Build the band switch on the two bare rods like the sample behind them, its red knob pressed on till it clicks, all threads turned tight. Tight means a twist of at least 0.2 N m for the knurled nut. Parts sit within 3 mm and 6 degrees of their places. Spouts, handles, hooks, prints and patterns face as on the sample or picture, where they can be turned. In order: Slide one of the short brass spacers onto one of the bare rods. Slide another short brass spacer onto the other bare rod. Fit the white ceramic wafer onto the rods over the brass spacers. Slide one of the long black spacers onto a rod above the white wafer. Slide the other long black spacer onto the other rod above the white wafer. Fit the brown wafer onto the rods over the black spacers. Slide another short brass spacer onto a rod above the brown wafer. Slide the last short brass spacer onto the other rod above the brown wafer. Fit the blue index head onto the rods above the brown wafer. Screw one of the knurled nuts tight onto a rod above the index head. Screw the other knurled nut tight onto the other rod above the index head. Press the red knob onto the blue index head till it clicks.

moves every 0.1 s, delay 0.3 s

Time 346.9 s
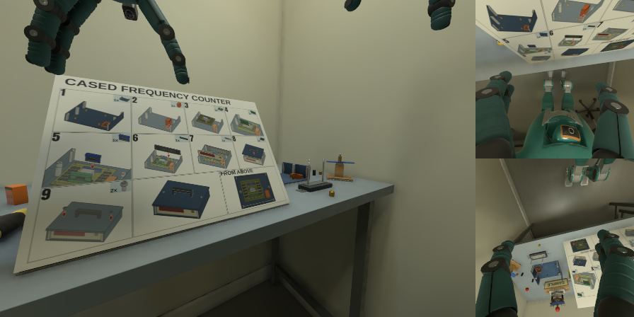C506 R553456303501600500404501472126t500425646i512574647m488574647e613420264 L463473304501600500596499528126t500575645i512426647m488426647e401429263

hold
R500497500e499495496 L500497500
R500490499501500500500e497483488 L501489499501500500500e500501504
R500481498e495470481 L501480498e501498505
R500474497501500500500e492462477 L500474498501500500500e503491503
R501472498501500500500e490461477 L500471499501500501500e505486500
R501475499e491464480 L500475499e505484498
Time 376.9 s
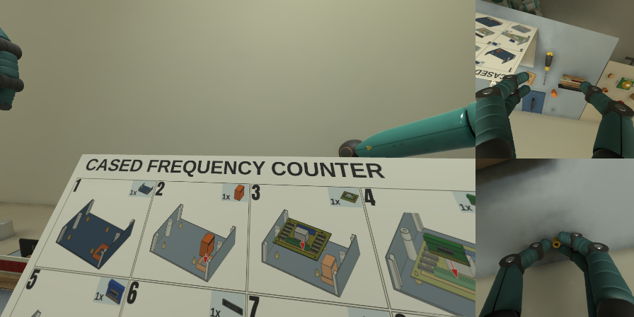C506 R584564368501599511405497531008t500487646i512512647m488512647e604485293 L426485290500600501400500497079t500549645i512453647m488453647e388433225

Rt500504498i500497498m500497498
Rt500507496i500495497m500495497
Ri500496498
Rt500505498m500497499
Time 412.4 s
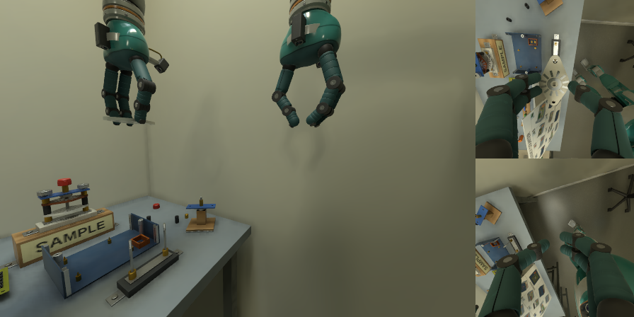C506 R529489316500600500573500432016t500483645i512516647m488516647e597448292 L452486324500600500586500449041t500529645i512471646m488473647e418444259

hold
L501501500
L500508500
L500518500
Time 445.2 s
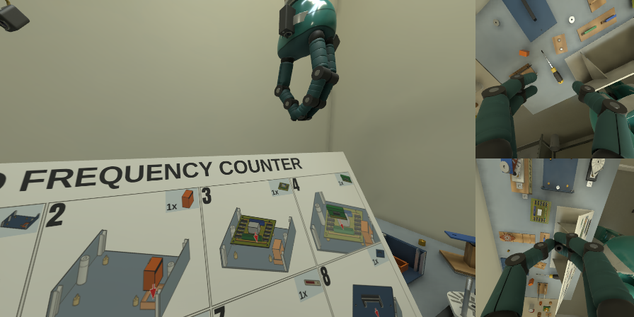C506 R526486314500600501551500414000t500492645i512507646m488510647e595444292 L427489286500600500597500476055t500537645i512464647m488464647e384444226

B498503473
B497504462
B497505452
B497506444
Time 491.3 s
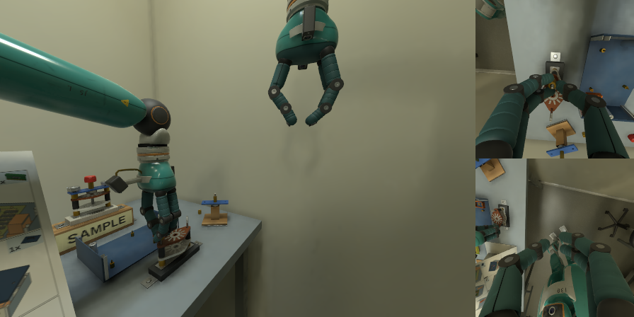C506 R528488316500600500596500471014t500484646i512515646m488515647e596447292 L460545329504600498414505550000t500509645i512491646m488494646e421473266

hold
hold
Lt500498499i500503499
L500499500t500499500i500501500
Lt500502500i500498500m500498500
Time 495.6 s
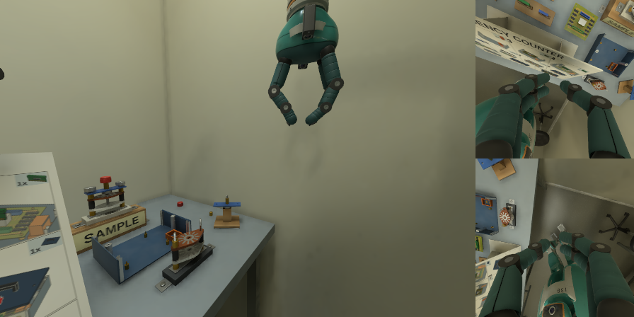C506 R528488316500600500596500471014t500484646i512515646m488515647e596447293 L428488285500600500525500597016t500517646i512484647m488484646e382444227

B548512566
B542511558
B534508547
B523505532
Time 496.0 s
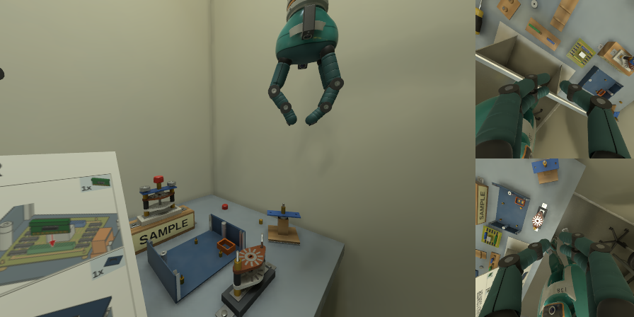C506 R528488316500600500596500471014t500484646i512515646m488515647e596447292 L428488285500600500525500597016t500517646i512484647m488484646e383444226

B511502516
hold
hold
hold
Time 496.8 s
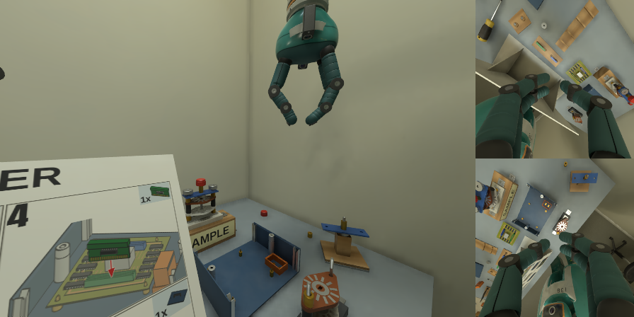C506 R528488316500600500596500471014t500484646i512515646m488515647e596447293 L428488285500600500525500597016t500517646i512484647m488484646e383444226

hold
hold
R503507505500504500500t500499500i500502501m500501500
R507514510500510500500t500496500i500504501m500503500
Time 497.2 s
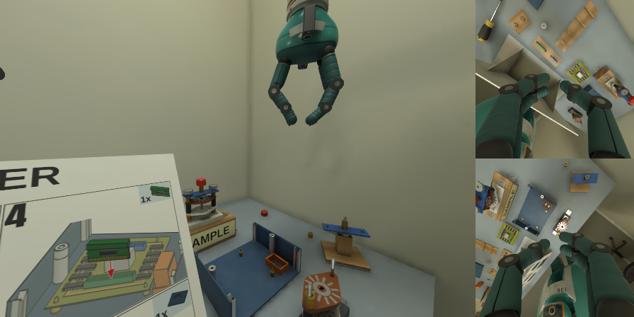C506 R528488316500600500596500471014t500484646i512515646m488515647e596447293 L428488285500600500525500597016t500517646i512484647m488484646e383444226

R511524516500519500500i500504500
R515532522500527500500
R517536525500535500500t500499500
R517537526500541500500
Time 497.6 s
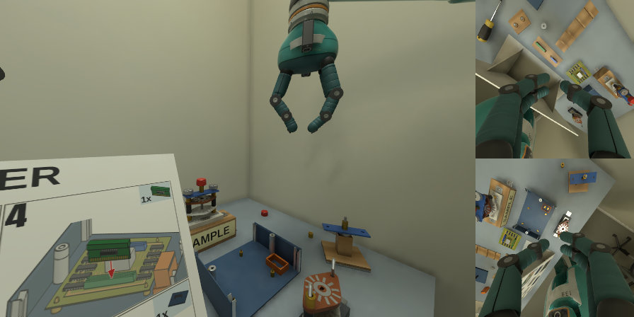C506 R530494320500600500590500456019t500481646i512518647m488517647e598449293 L428488285500600500525500597016t500517646i512484647m488484646e383444226

R516536525500544500500
R516534524500544500500
R516533523500544500500e503509501
R515532522500544500500
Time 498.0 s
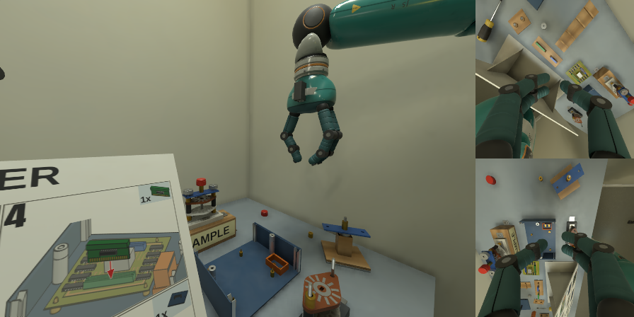C506 R538510331500600499551499414021t500480646i512519646m488518647e601456293 L428488285500600500525500597016t500517646i512484647m488484646e383444226

R514531521501544500500
R514531522501544500500
R515533522500544500500
R515534523500544500500
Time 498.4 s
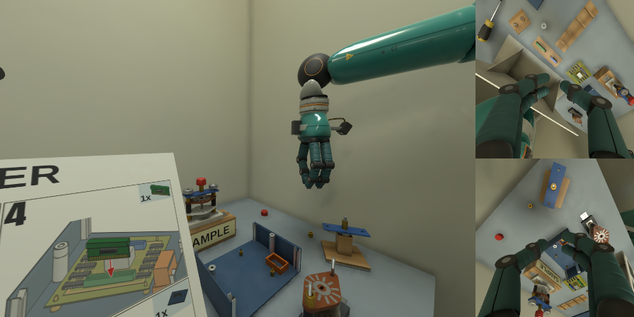C506 R544524341500600500486500401021t500480646i512519646m488518647e602460294 L428488285500600500525500597016t500517646i512484647m488484646e383444226

R517536525500543500500
R517539526500542500500
R514541521500538500500
R510540515501531500500
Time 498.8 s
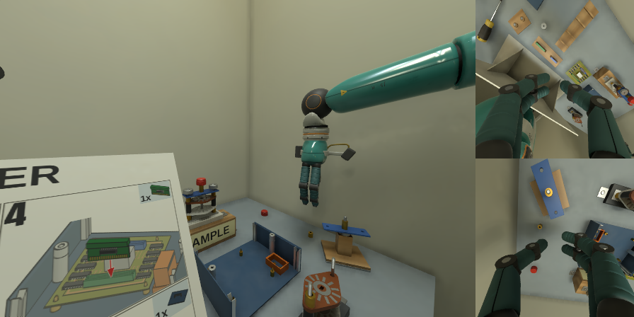C506 R552539351500600499428499430021t500480646i512519646m488518647e600468296 L427488285500600500525500597016t500517646i512484647m488484646e383444226

R506532508501518500500
R502521503501507500500
R500510500
R500503500
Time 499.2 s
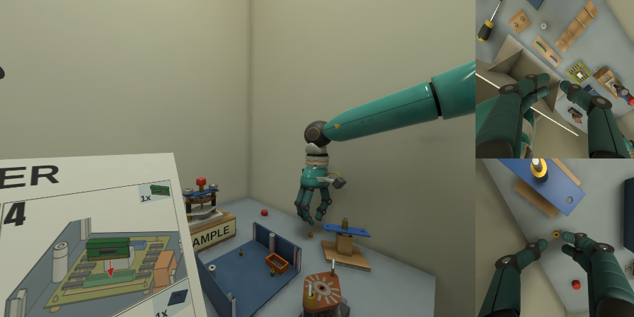C506 R556555358500600500405500469021t500480646i512519646m488518647e596476298 L428488285500600500525500597016t500517646i512484647m488484646e383444226

R500500500500500500500
hold
hold
hold
hold
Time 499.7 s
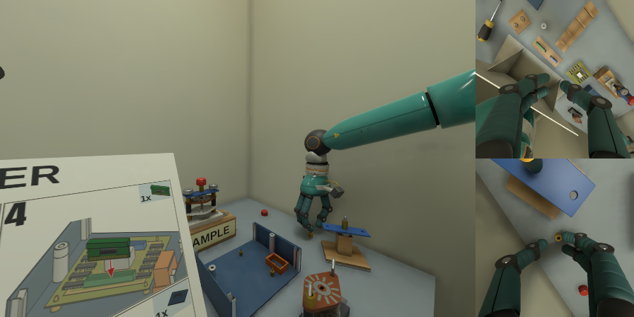C506 R556558358500600500404500471021t500480646i512519646m488518647e596478298 L428488285500600500525500597016t500517646i512484647m488484646e383444226

R499501500
R498503499
R498505499
R498505499
R499505500
R500506500
R500506500
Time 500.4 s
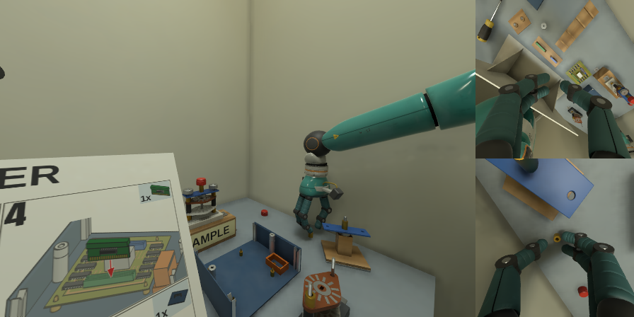C506 R556559358500600500404500471021t500480646i512519646m488518647e595479298 L428488285500600500525500597016t500517646i512484647m488484646e383444226

R500505500
R500505500
R500505500
R500505500
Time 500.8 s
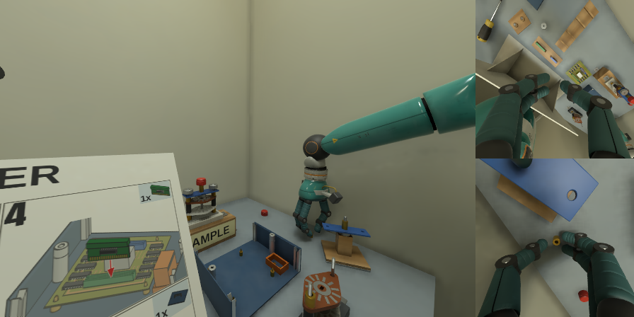C506 R555562357500600500404500471021t500480646i512519646m488518647e595480299 L428488285500600500525500597016t500517646i512484647m488484646e383444226

R500506500
R500506500
R500500500
hold
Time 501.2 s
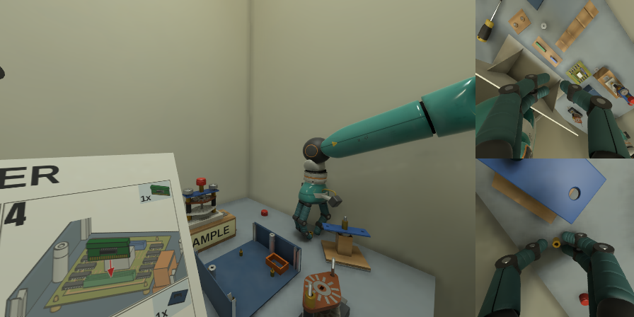C506 R555564358500600500404500471021t500480646i512519646m488518647e594481299 L428488285500600500525500597016t500517646i512484647m488484646e383444226

R500500500
hold
hold
hold
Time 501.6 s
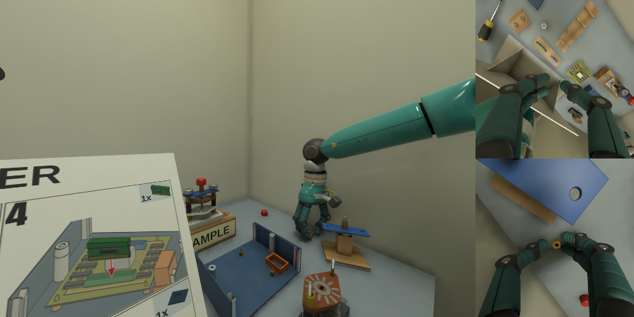C506 R555564358500600500404500471021t500480646i512519646m488518647e594481299 L428488285500600500525500597016t500517646i512484647m488484646e383444226

Rt500505500i500495500m500494500
hold
Rt500505500
Rt500505500i500495500m500494500
Rt500505500i500495500m500494500
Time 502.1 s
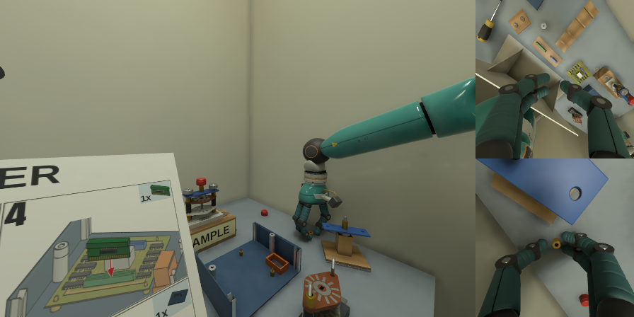C506 R555564358500600500404500471018t500482646i512517647m488516647e594481299 L428488285500600500525500597016t500517646i512484647m488484646e383444226

Rt500505500i500495500m500494500
Rt500505500i500495500m500494500
Rt500501499i500499499m500498499
Rt500504498i500497499m500497498
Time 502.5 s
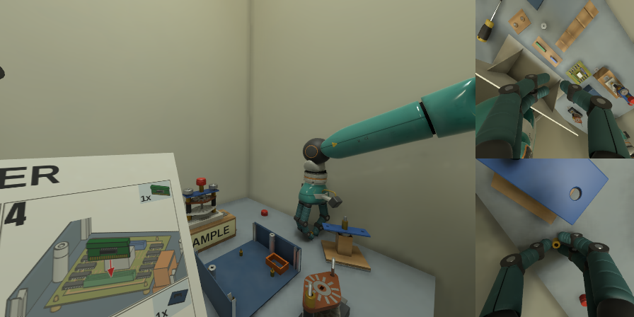C506 R555564357500600500404500471006t500488646i512512647m488510647e594481299 L428488285500600500525500597016t500517646i512484647m488484646e383444226

Rt500507497i500496498m500495497
Rt500507497
hold
Rt500504499i500497499m500496499
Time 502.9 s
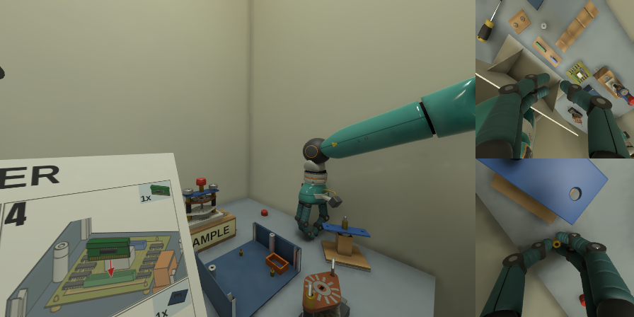C506 R555564357500600500404500471003t500489645i512510646m488507647e594481299 L427488285500600500525500597016t500517646i512484647m488484646e383444226

hold
hold
R500491500t500504498
R500481500
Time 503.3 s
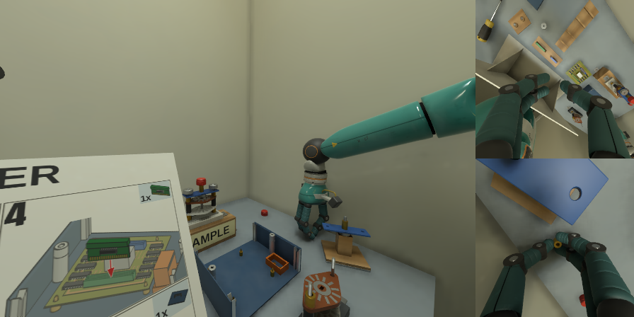C506 R555564357500600500404500471001t500491645i512510646m488507647e594481299 L428488285500600500525500597016t500517646i512484647m488484646e383444226

R500467500
R500457500
R499452500
R499454500
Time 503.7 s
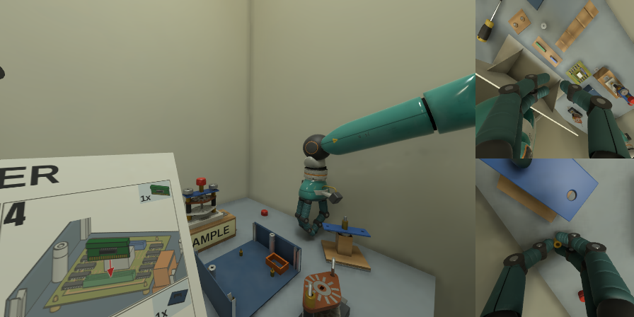C506 R555558357500600500404500470001t500491645i512510646m488507647e596477298 L428488285500600500525500597016t500517646i512484647m488484646e383444226

R500465500
R500476500
R500488500
hold
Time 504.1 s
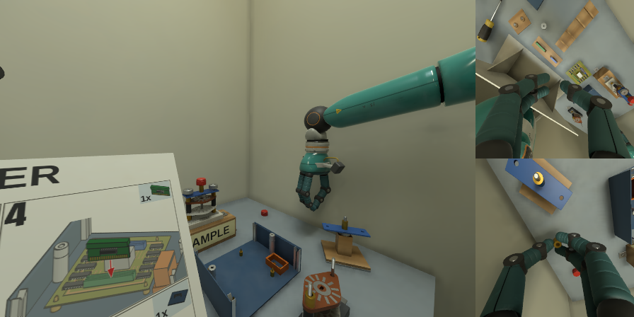C506 R555539358500600501404500471001t500491645i512510646m488507647e598468297 L427488285500600500525500597016t500517646i512484647m488484646e383444226

hold
hold
B498505496
B494512489
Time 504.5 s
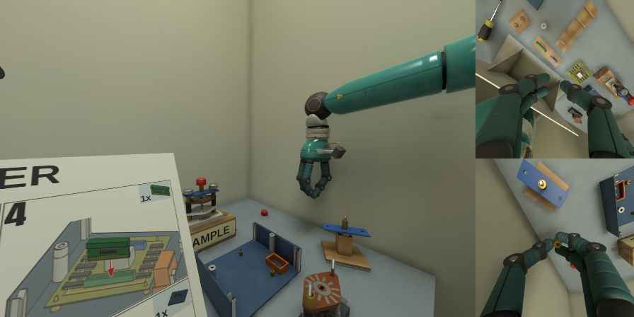C506 R555534357500600500404500471001t500491645i512510646m488507647e598467297 L428488285500600500525500597016t500517646i512484647m488484646e383444226

B490520482
B487527477
B486530475
B486530475
B488526477
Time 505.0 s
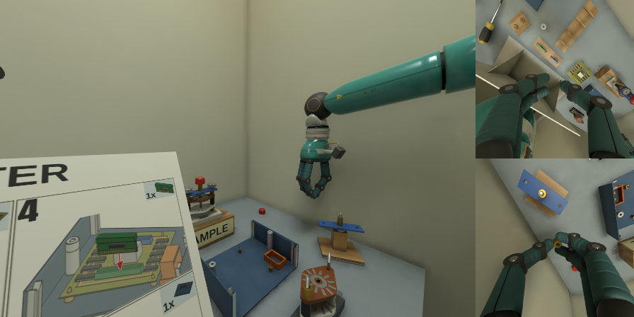C506 R555534357500600500404500471001t500491645i512510646m488507647e597467294 L428488285500600500525500597016t500517646i512484647m488484646e382444226

R501501501 B491520482
B494512489
hold
hold
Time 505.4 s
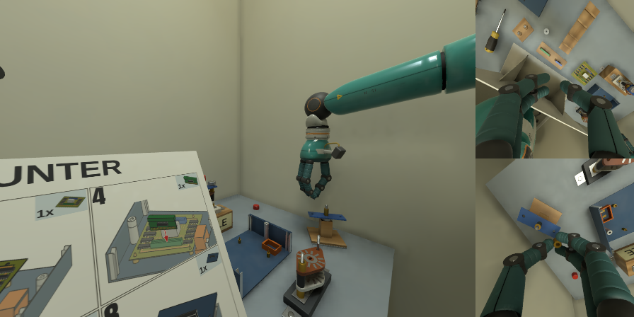C506 R555534357500600500404500471001t500491645i512510646m488507647e598467296 L427488285500600500525500597016t500517646i512484647m488484646e383444227

hold
hold
hold
hold
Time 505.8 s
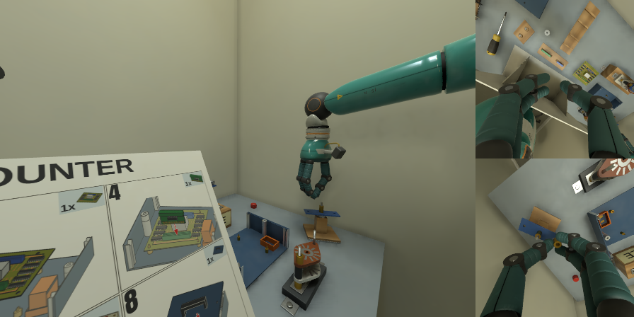C506 R555534358500600500404500471001t500491645i512510646m488507647e598467297 L428488285500600500525500597016t500517646i512484647m488484646e383444226

hold
hold
R496500493500495500500
R492499485500489500500
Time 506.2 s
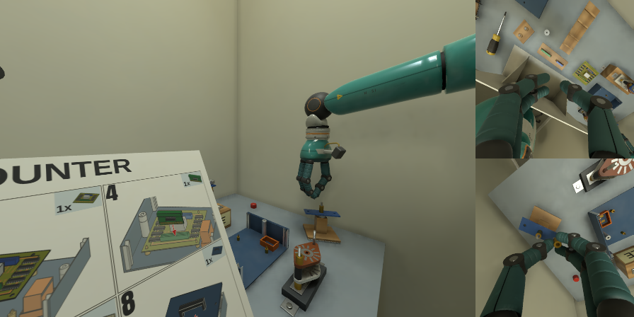C506 R555534358500600500404500471001t500491645i512510646m488507647e598467297 L428488285500600500525500597016t500517646i512484647m488484646e383444226

R487498476500478500500
R484498470500468500500
R482498467500462500500
R482499468500458500500
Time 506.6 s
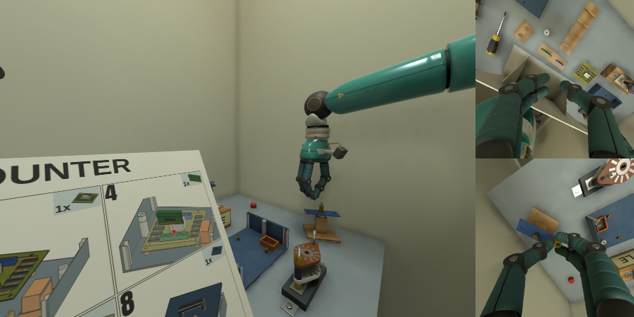C506 R553534353500600500409500459001t500491645i512510646m488507647e600466295 L428488285500600500525500597016t500517646i512484647m488484646e383444226

R483499468500457500500
R483499467500457500500
R483501469500460500500
R485505472499465500500e499499501
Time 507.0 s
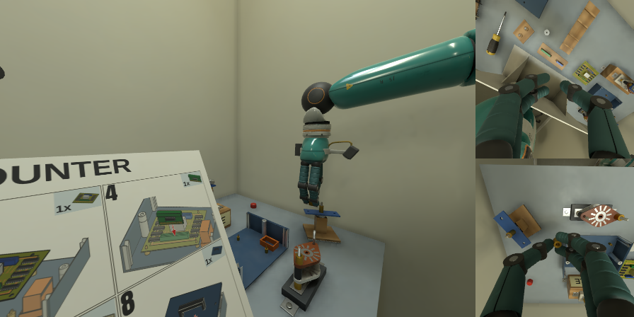C506 R545533339500600501447500415001t500491645i512510646m488507647e604465293 L428488285500600500525500597016t500517646i512484647m488484646e383444226

R490510482499476500500
R496513492500487500500
R499509498500495500500
hold
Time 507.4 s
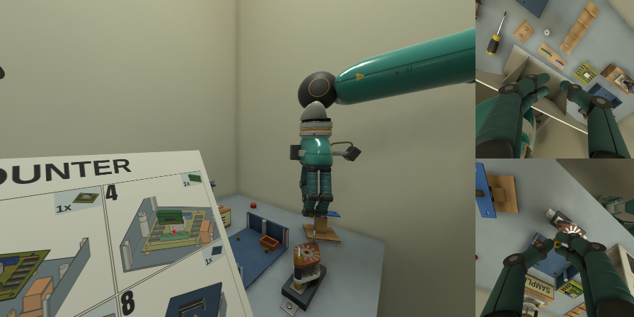C506 R538534327500600500500500400001t500491645i512510646m488507647e604465293 L428488285500600500525500597016t500517646i512484647m488484646e383444227

hold
hold
hold
hold
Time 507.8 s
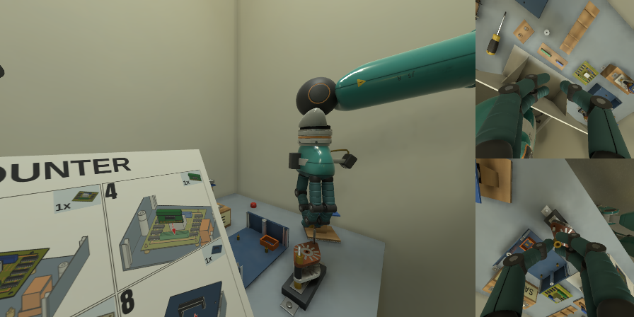C506 R538537325500600500507500400001t500491645i512510646m488507647e604466294 L427488285500600500525500597016t500517646i512484647m488484646e383444227

hold
R501500500
R502501501499500500500
R504502502498500500500
R504503503
R504502502499500500500
R504502502498500499500
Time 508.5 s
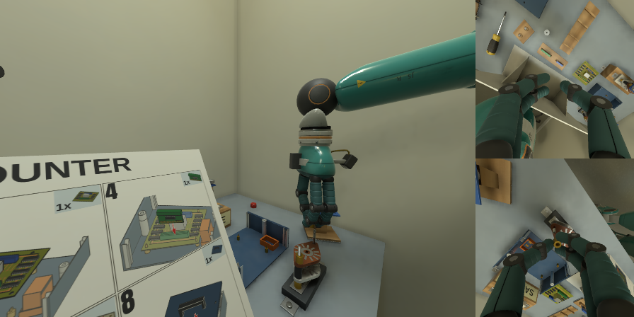C506 R539538326500600499507499400001t500491645i512510646m488507647e604466294 L428488285500600500525500597016t500517646i512484647m488484646e383444227

R504503502
R503504501499500500500
R502505501
R500505500
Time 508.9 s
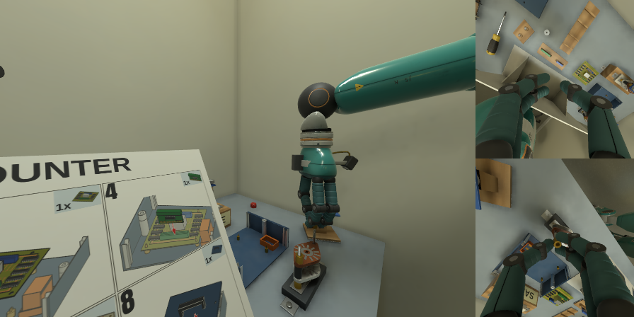C506 R540539327501600496507496400001t500491645i512510646m488507647e604467294 L428488285500600500525500597016t500517646i512484647m488484646e383444227

R500505500
R500505500
R500504500
hold
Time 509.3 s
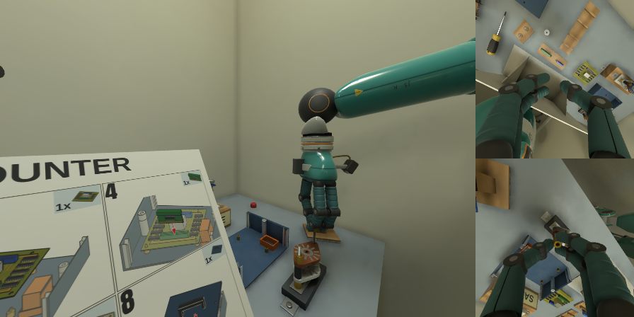C506 R541541327500600496507496400001t500491645i512510646m488507647e604468294 L428488285500600500525500597016t500517646i512484647m488484646e383444227

hold
hold
R500505500
R500509500
R500510500
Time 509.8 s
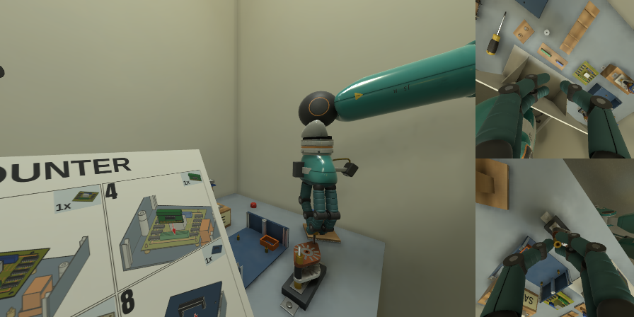C506 R541542327500600496507496400001t500491645i512510646m488507647e604468294 L428488285500600500525500597016t500517646i512484647m488484646e383444227

R500509500
R500508500
R500505500
R500502500
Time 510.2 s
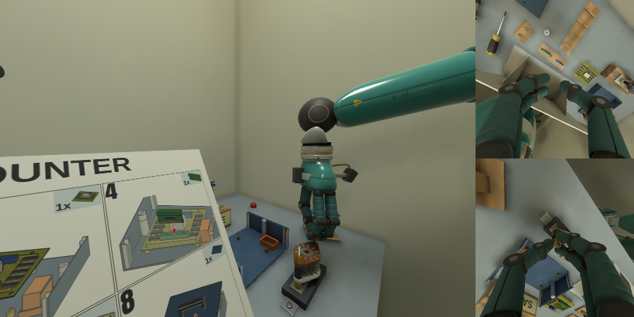C506 R541546327500600496507496400001t500491645i512510646m488507647e604470294 L428488285500600500525500597016t500517646i512484647m488484646e383444227

hold
hold
Rt500503499i500498499m500498499
R500499500t500499499i500501499m500502499
R500498500t500494500i500505500m500507500
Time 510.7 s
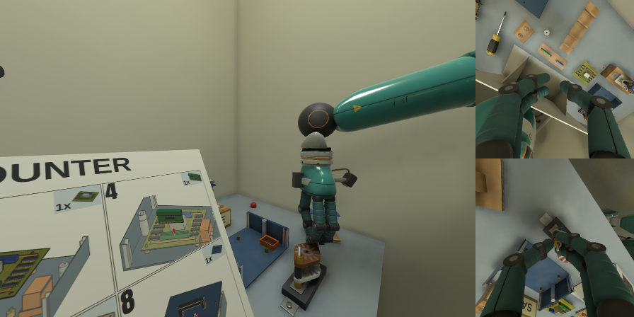C506 R541547327500600496507496400001t500491645i512510646m488507647e604471294 L428488285500600500525500597016t500517646i512484647m488484646e383444227

R500497500t500493500i500506500m500508500
R500493500t500494501i500506501m500508501
R500487500i500503500m500505500
R500479500i500501500m500502500
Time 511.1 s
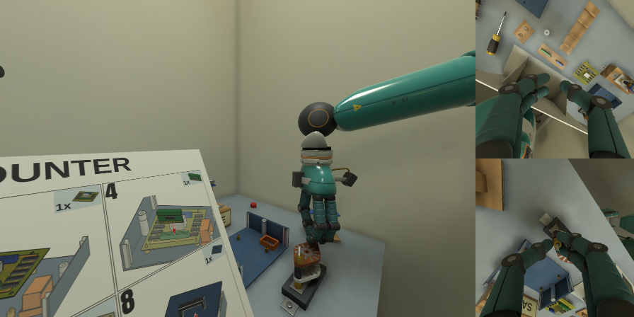C506 R541547327500600496507496400009t500486645i512513646m488512647e604470294 L428488285500600500525500597016t500517646i512484647m488484646e383444227

R500474500
R500477500
R500483500
R500492500
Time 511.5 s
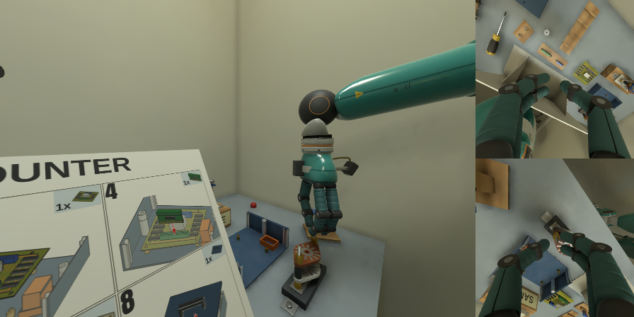C506 R541538327500600496507496400016t500483646i512516646m488516647e605467293 L428488285500600500525500597016t500517646i512484647m488484646e383444227

hold
hold
R504499506t500496500i500504500m500504500
R509498513500502500500t500487500i500512500m500512500
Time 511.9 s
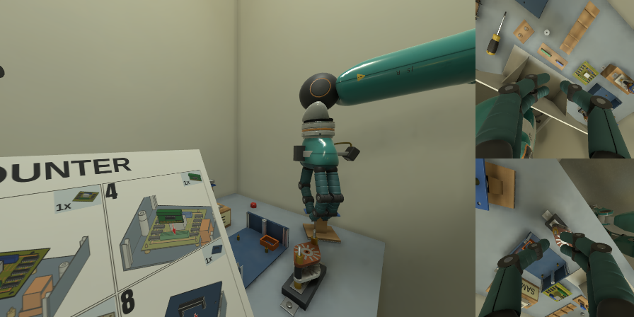C506 R541534327500600496507496400016t500483646i512516646m488516647e605465293 L427488285500600500525500597016t500517646i512484647m488484646e383444227

R515497522500504500500t500485500i500515500m500514500
R520496530501506500500
R524494536502509500500e499497500
R527493540502510500500m500503500e496497501
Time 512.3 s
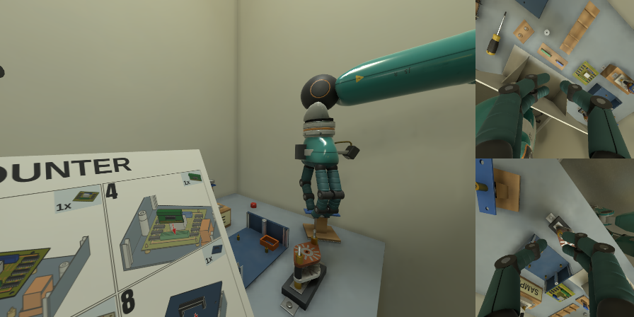C506 R545533332500600496504496400034t500474646i512525646m488525647e605465293 L428488285500600500525500597016t500517646i512484647m488484646e383444227

R528493541502511500500
R528497540501511500500
R524507534501510499500
R517514526502509499500
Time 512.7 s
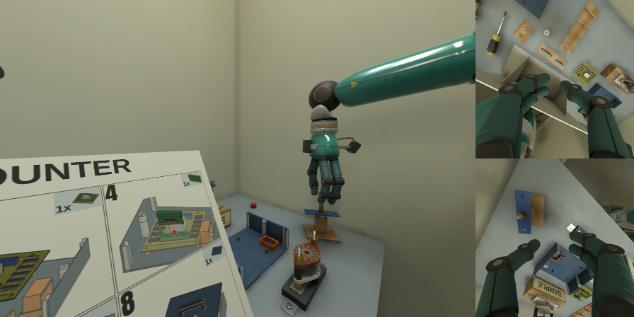C506 R556531349499600498490498401046t500468646i512531646m488531647e604465293 L428488285500600500525500597016t500517646i512484647m488484646e383444226

R510517515
R504515505501502500500
R500509501
hold
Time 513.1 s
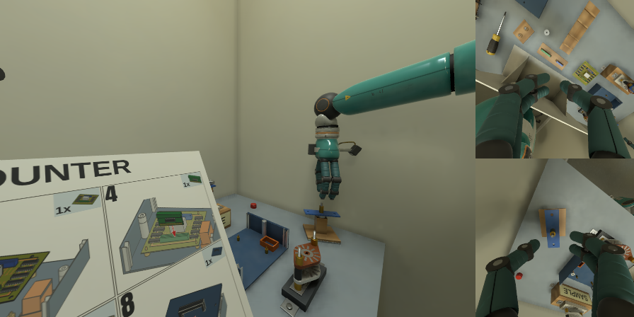C506 R564535361500600499478499403046t500468646i512531646m488531647e600469296 L428488285500600500525500597016t500517646i512484647m488484646e383444226

R500500500
hold
hold
hold
hold
